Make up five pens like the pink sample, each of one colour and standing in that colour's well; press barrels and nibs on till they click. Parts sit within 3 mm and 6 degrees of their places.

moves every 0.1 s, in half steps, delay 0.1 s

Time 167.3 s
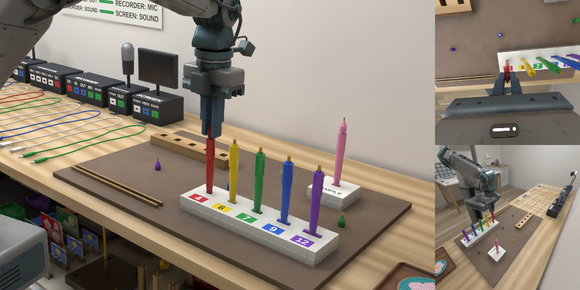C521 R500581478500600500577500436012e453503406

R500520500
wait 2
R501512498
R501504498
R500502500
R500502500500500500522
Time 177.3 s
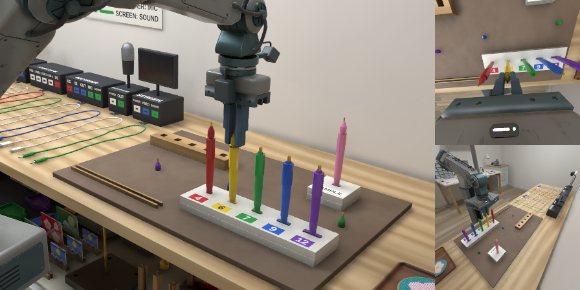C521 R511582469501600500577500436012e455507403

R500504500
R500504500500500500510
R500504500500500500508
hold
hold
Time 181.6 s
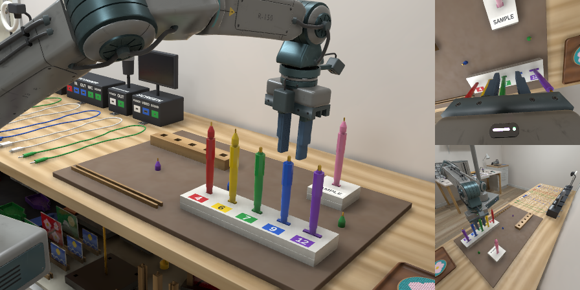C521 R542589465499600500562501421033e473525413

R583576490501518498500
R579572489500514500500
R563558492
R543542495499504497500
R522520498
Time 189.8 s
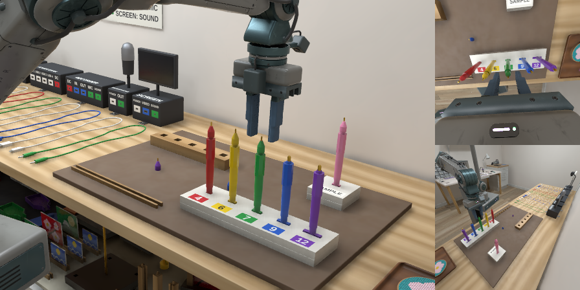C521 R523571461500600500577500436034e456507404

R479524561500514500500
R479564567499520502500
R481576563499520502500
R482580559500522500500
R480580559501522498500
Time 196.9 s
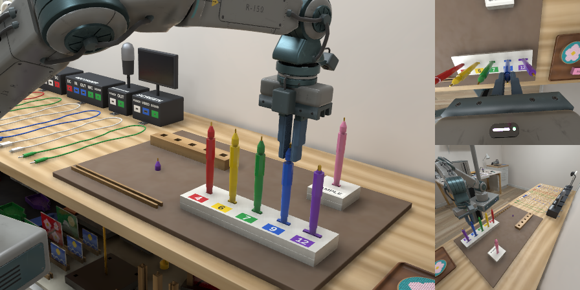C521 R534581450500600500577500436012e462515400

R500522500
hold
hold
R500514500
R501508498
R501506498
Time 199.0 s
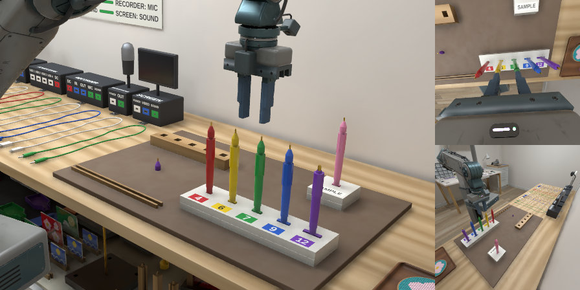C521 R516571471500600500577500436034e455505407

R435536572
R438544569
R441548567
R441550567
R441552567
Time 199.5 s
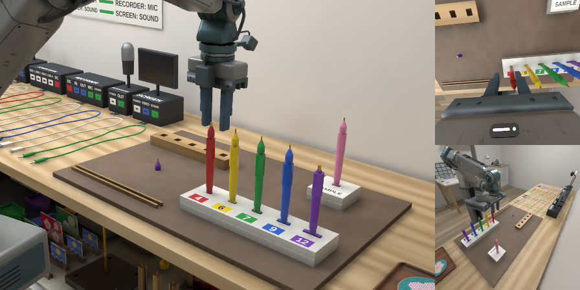C521 R499582489500600500577500437034e456503415

R439554567
R439554567
R441552566
R441552567500500500500
R441552566
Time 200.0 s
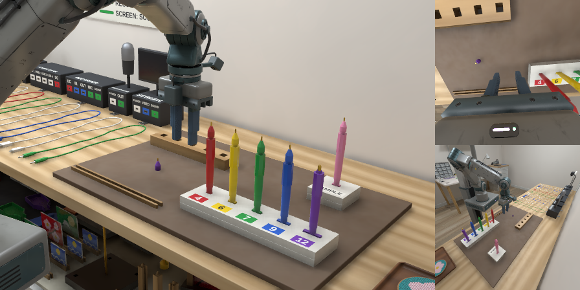C521 R483596507500600500577500436034e460505428

R442550564
R445546561
R456538548
R470526534
R485512516
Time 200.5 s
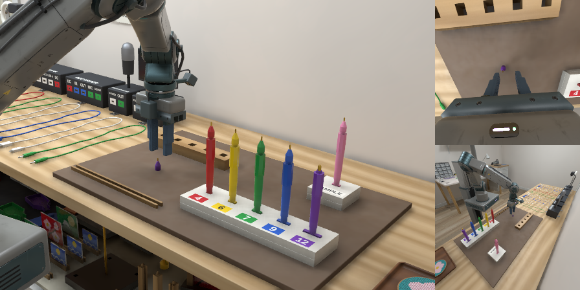C521 R470607521500600500577500436034e463509442

hold
hold
hold
hold
R502512501
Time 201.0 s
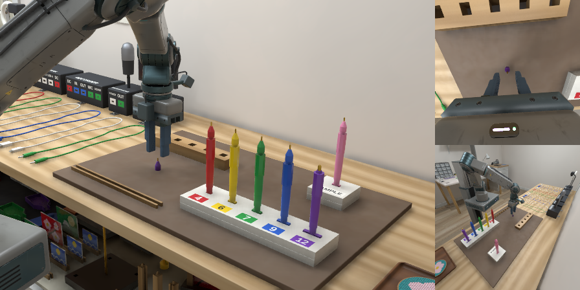C521 R470608521500600500577500436034e463510443

R502524501
R501532503
R499532502
R500528500
R501524498
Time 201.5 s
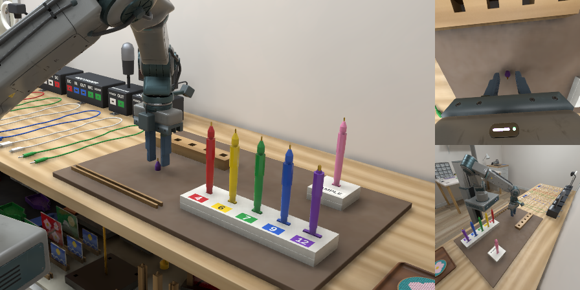C521 R470615522500600500577500436034e465513445

R500514500
R499508502
hold
hold
R500500500500500500466
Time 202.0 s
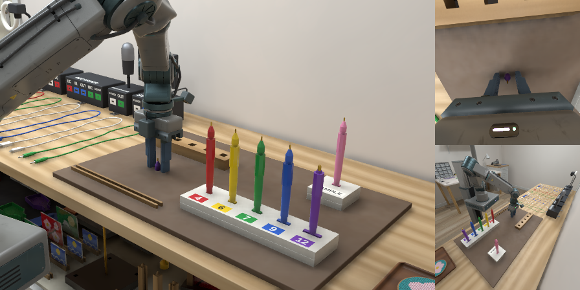C521 R470618522500600500577500437034e466514445

hold
hold
hold
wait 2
R507478492
R515454482
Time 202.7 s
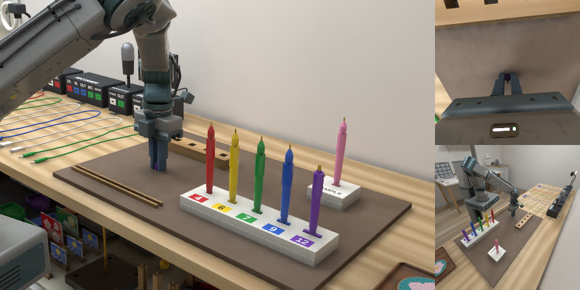C521 R470617522500600500577500437012e466514445

R532436467
R546432451
R557436438
R561446433
R566452433
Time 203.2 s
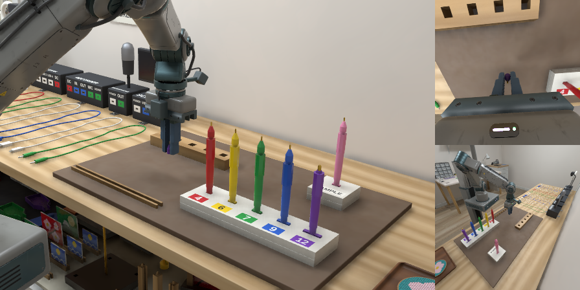C521 R481601510500600500577500437012e462507429

R567452431
R565452430
R567452431
R567452431
R567452431
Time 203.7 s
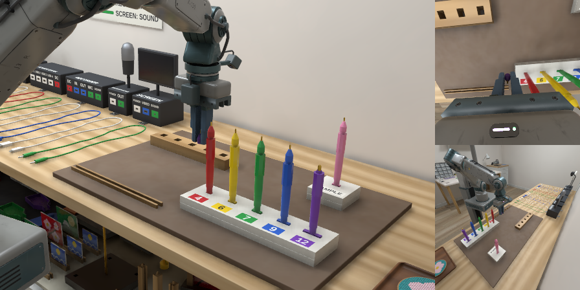C521 R499588492500600500577500437012e458505415

R567452431e490498469
R567454431e493500474
R567456429
R567460429
R570470428
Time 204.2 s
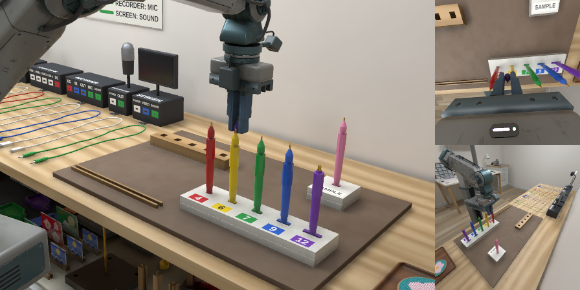C521 R517576473500600500577500436012e457507408

R573478425
R574488423500500500500
R574498423
R571508424
R567516431
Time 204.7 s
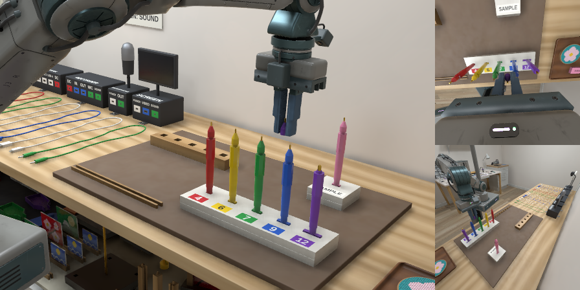C521 R536572453500600500577501436012e463515404

R552518447
R535516464
R517508483
hold
hold
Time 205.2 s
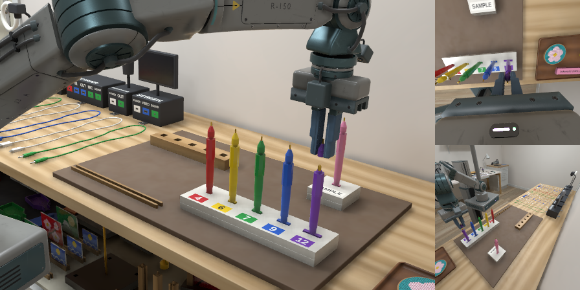C521 R546576442500600500577500436012e467520403

hold
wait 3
R499500497
R498504495
R496508494
R495510496
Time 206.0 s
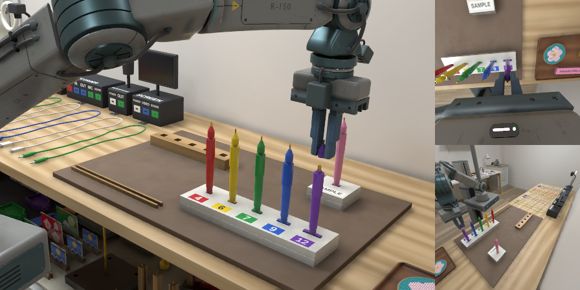C521 R546576442500600500577500436012e467520402

R496510499
R498510499
R501512498
R501512498
R500512500
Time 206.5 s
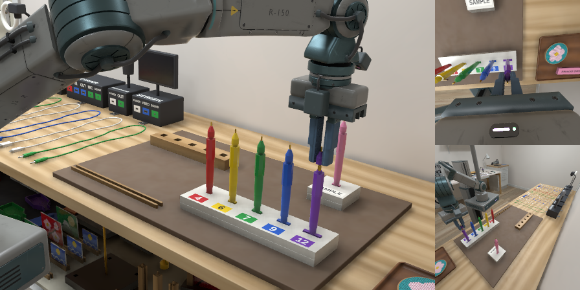C521 R545579441500600500577500436012e467521401

R499510502
hold
hold
hold
R498506499
R498514499
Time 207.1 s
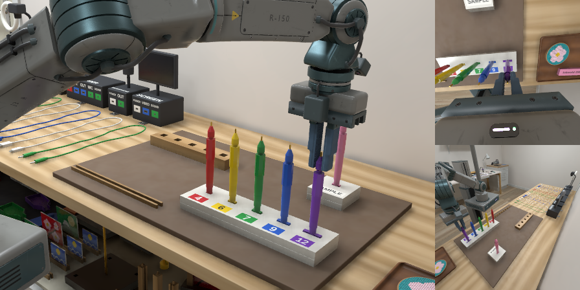C521 R545581441500600500577500436012e467521401

R501518498
R502522501
R502522501
hold
hold
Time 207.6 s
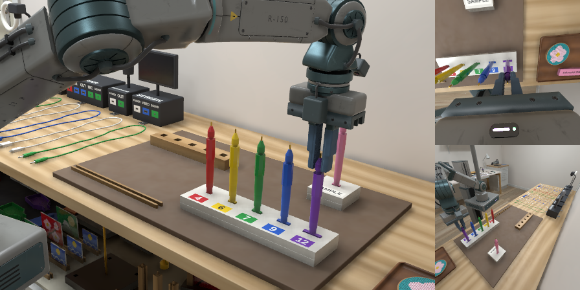C521 R545581441501600500577499436012e467521400

R501526498
R501528498
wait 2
R502526501
hold
R502524501
R501516498
R501510498
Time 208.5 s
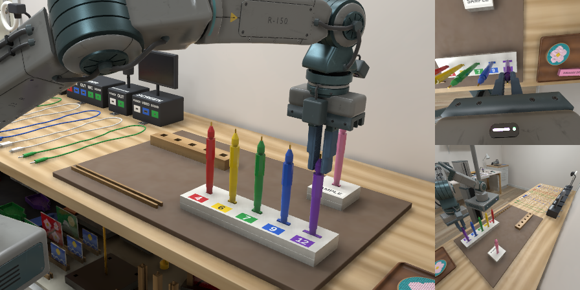C521 R545582441501600500577499436012e467522400

R500506500
R500506500500500500510
R500506500500500500507
hold
hold
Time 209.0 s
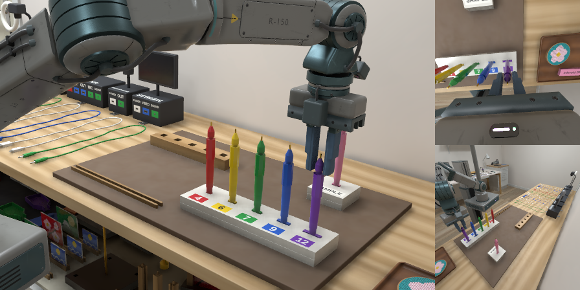C521 R545582441500600500577500436019e467522400

R499496502
R499478502
R499462502
R500468500
R501486498
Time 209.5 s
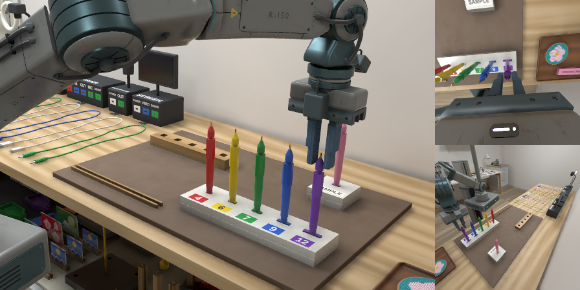C521 R545577441500600500577500436019e466520401

hold
hold
R500500500500500500480
hold
hold
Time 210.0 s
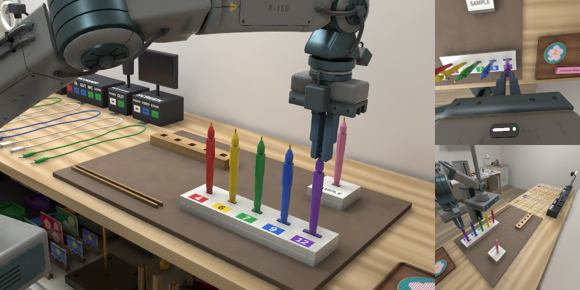C521 R545576441500600500577500436002e466520401

hold
R500508500
R500516500
R500522500
R502528501
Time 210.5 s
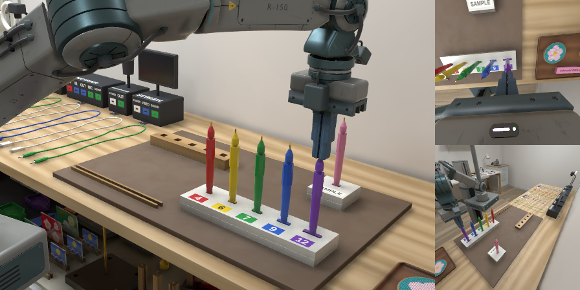C521 R545576441501600500577499436001e466520401

R502532501
hold
hold
hold
R503520499
R503512499
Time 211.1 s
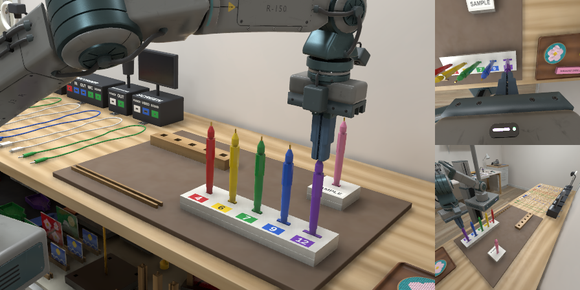C521 R545577441501600500577499436001e466520401

R503508499
R500508500499500502532
R500508500
R500508500500500500500
hold
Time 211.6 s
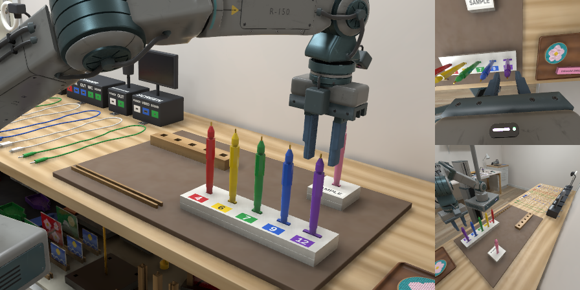C521 R545578441500600500577500436033e467521401

R500494500
R499478502
R495458507
R486434520
R480424537
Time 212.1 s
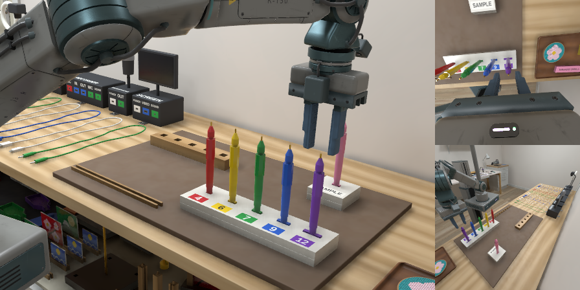C521 R544570443500600500577500436033e465518403

R470434553
R462456561500500500540
R467482554500500500540e486476520
R476500540500500500536e493484514
R489506519
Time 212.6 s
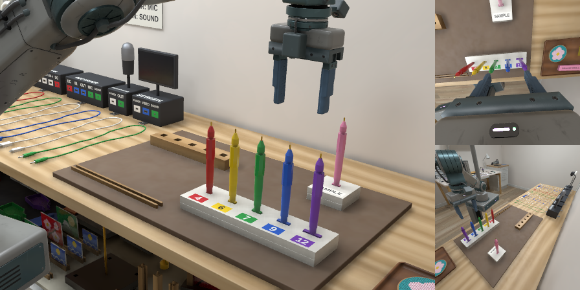C521 R536560456501600500577499436090e462511409

R495504507
hold
hold
hold
hold
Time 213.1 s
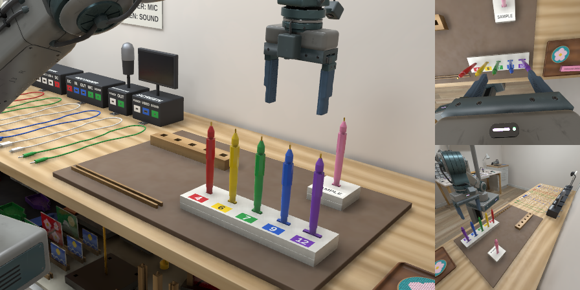C521 R536560457501600500577500436090e462511409

hold
hold
hold
hold
hold
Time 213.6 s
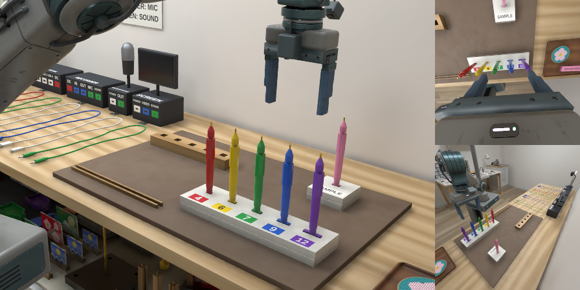C521 R536560457500600500577500436090e462511409

done
